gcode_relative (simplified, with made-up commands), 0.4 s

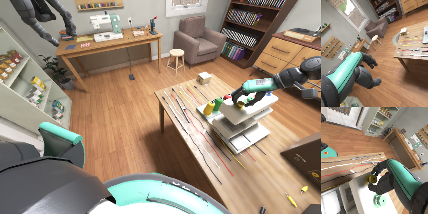R 533 -210 264, 1 -1 -100, 10 99 0, 30, tips 15 24 124, 23 69 126, 7 69 125, -10 40 66, -21 39 60. L 318 398 548, 14 0 -99, -99 0 -14, 40, tips 15 -19 125, 24 -74 126, 6 -74 125, -10 -40 66, -21 -40 59. Base. Head 20 48. Camera 93 27 645, 59 23 -77, 34 -94 -2

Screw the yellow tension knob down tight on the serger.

T1 G91 G1 X-0.8 Y-0.1 Z0.0 A0.1 B-0.1 C34.9 S19.8
T1 M100 (thumb) 0.2 5.2 0.0
T1 M100 (index) -0.5 -6.3 0.0
T1 M100 (middle) 0.0 -5.1 0.0
T2 G91 G1 X0.0 Y0.0 Z0.0 A0.0 B0.0 C0.0 S39.9
